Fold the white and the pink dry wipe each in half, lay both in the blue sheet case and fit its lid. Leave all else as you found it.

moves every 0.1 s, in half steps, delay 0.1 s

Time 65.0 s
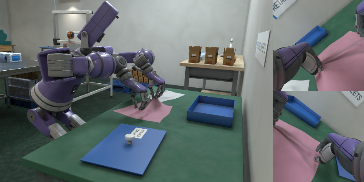C513 R508579514505600497589494454030t515525625i522569627m504571626r487568623e428527474 L532577554504600498411505546000t516473624i519458623m505458623r488453622e516531643

R487512510i499507499
R487512510
Rr500501500
R497502503
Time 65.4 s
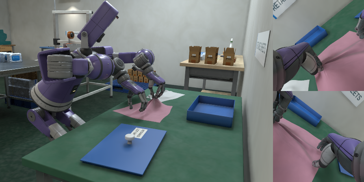C513 R505581516505600496589493454050t515515624i521579625m504579625r488579622e428528473 L532577554504600498411505546000t516473624i519458623m505458623r488453622e516531643

hold
hold
R500510500
R500520500502500501500
R500524500
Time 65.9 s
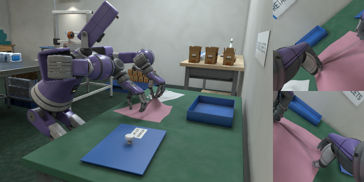C513 R505583516505600497589494454050t515514624i521579625m504579625r488580622e428529473 L532577554504600498411505546000t516473624i519458623m505458623r488453622e516531643

R501520498e503500503
R500518500e502500501
R500516500
hold
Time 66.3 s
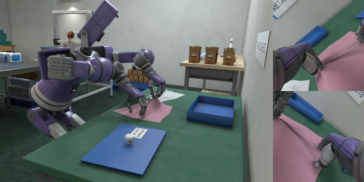C513 R505587516505600497589494454050t515514624i521579625m504579625r488580622e429529474 L532577554504600498411505546000t516473624i519458623m505458623r488453622e516531643

hold
hold
R504502498t500505500i500495500m500495500r500495500
R505504497
R508504496i500495500m500495500r500495500
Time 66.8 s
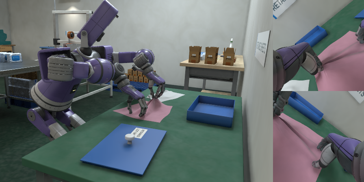C513 R505587516505600497589495454049t515514624i521577625m504577626r488578622e429530474 L532577554504600498411505546000t516473624i519458623m505458623r488453622e516531643

R509504495t501501500i500495500m500495500r500495500 L500500500
R511504493i500495500m500495500r500494500
R511504493i500495500m500495500r500494500
R511504493t501502500i500495500m500495500r500494500
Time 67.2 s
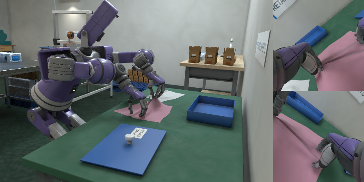C513 R507587515504600498589495454046t514510624i521571625m504571625r488571622e429530474 L532577554504600498411505546000t516473624i519458623m505458623r488453622e516531643

R509504495i500495500m500495500r500494500
R508504493i500495500m500494500r500494500
R508504493t500504500i500495500m500494500r500494500
R511504493i500495500m500494500r500494500
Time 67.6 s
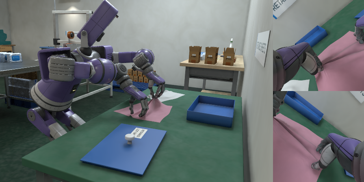C513 R508588514504600498589495454042t515508624i521565625m504564626r488564622e430530474 L532577554504600498411505546000t516473624i519458623m505458623r488453622e516531643

R511504493i500495500m500494500r500494500
R511504493t500505500i500495500m500494500r500494500
R509504495i500495500m500494500r500494500
Ri500495500m500494500r500494500
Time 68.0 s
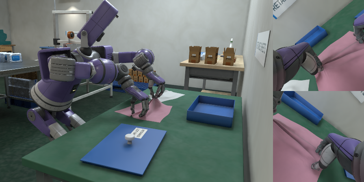C513 R510588513504600498589495454037t514506624i521559625m504557626r488556622e430531474 L532577554504600498411505546000t516473624i519458623m505458623r488453622e516531643

Ri500495500m500494500r500494499
Ri500494500m500494499r500494499
Ri500494499m500494499r500495500
Ri500494499
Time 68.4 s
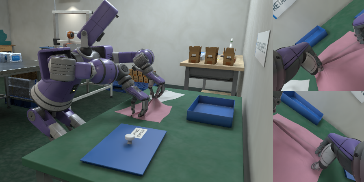C513 R510588513504600498589495454030t514506624i521553626m504549625r488549621e431531474 L532577554504600498411505546000t516473624i519458623m505458623r488453622e516531643

Rt501513500i500497499m500499500
Rt502522499i499494498m501497499
Rt502531496i499489495m501495497
Rt501512500i500499500m500499500
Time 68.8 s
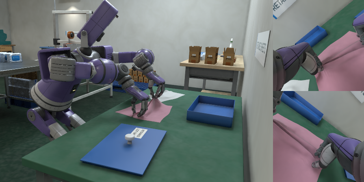C513 R510588513504600498589495454014t515515624i520544623m504546625r488547622e431531474 L532577554504600498411505546000t516473624i519458623m505458623r488453622e516531643

Rt501512499i500499500m500499500
Rt500505500i501504502m500502501
Rt501514497i500499499m500498499
R501502498t501521494i499494497m500496498
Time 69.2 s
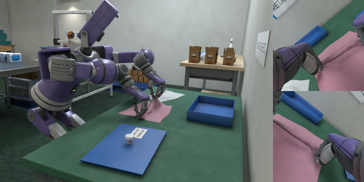C513 R511588513505600497589495454001t516528624i520542623m505545624r488547622e431531474 L532577554504600498411505546000t516473624i519458623m505458623r488453622e516531643

Rt501521494i499492496
hold
hold
Rt502520493
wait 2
R500486500
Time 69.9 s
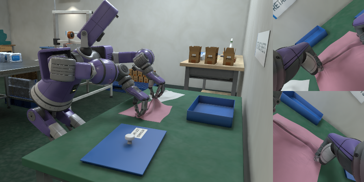C513 R511588513505600497589495454000t515531624i518544623m504544624r488547622e431531474 L532577554504600498411505546000t516473624i519458623m505458623r488453622e516531643

R500472500
R500462500500500500500
R500462500
R501462498e499476502
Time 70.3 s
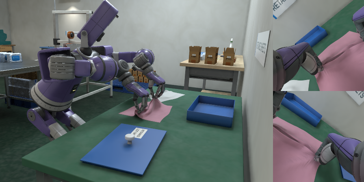C513 R511582513505600497589495454000t515531624i518544623m504544624r488547622e430529474 L532577554504600498411505546000t516473624i519458623m505458623r488453622e516531643

R500468500
R500480500
R500490500
hold
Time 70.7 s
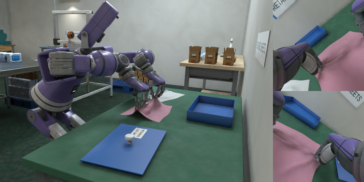C513 R511577513505600497589495454000t515531624i518544623m504544624r488547622e430525474 L532577554504600498411505546000t516473624i519458623m505458623r488453622e516532643

hold
hold
R516492493
R528486484
R524488486
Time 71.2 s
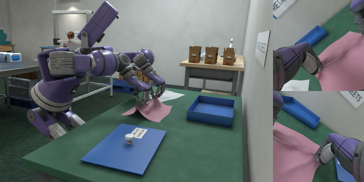C513 R513575512505600497589495454000t515531624i518544623m504544624r488547622e430525475 L532577554504600498411505546000t516473624i519458623m505458623r488453622e516532643

hold
hold
hold
R502500501 L500500503
R503500505 L502500507 B500500497
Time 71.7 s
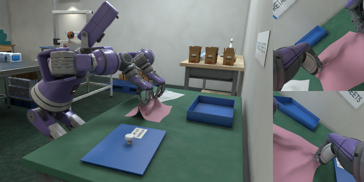C513 R515575511505600497589495454000t515531624i518544623m504544624r488547622e431525475 L532577554504600498411505546000t516473624i519458623m505458623r488453622e516532643

R508500512500498500500 L506500512500498500500 B500500494
R512500517500496500500 L506500518500496500500 B500500491
R515500520500494500500 L507500523500494500500 B500500488
R518500525500494500500 L510500529500494500500 B500500485
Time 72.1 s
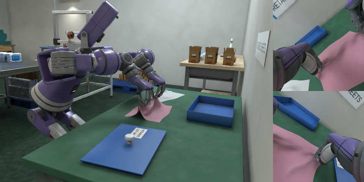C513 R515575511504600497589495454000t515531624i518544623m504544624r488547622e431525476 L532577555504600498411505546000t516473624i519458623m505458623r488453622e517531643

R521500528500492500500 L511500532500494500500 B500500483
R525500533500492500500 L511500537500492500500 B500500481
R525500536500492500500e531492515 L511500540500492500500 B500500479
R528500538501492498500e533490519 L515500543500490500500 B500500477
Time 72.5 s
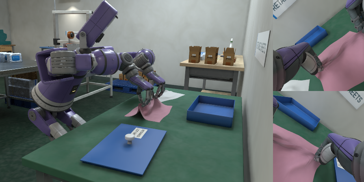C513 R515575511504600497589495454000t515531624i518544623m504544624r488547622e431525476 L532577555504600497411505546000t516473624i519458623m505457623r488453622e518531643

R530500539501490498500 L515500545500490500500e494508539 B500500476
R528502538500490500500 L515502545502490501500 B500500476
R529500541500490500500 L515500545502490501500 B500500476
R528498538500490500500 L515498543500492500500 B500500477
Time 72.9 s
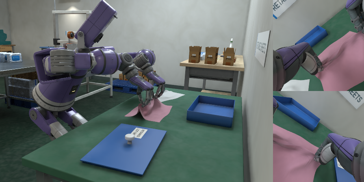C513 R515575511504600497589495454000t515531624i518544623m504544624r488547622e430524478 L532577555504600498411505546000t516473624i519458623m505457623r488453622e520532643

R527500537500490500500 L513500541500492500500 B500500478
R524500534500492500500 L513500538500492500500 B500500479
R523500532500494500500e526496516 L511500537500492500500 B500500481
R520500526500494500500e522490515 L511500532500492500500 B500500483
